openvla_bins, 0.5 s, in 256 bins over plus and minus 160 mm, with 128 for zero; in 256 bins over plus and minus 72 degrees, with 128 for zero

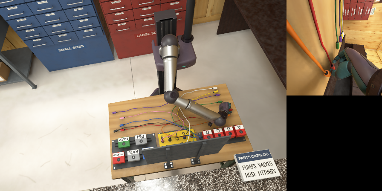R 629 104 1479, 82 14 56, -21 -83 52, 11, tips 14 29 124, 15 66 125, 6 44 74, -10 40 66, -22 39 60. Base. Camera 1408, -12 -50 -86

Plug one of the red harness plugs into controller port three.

128 128 128 128 128 128 9 127 132 128 128 124 128 128 128 128 128 128 128 128 128 128 128 128 128
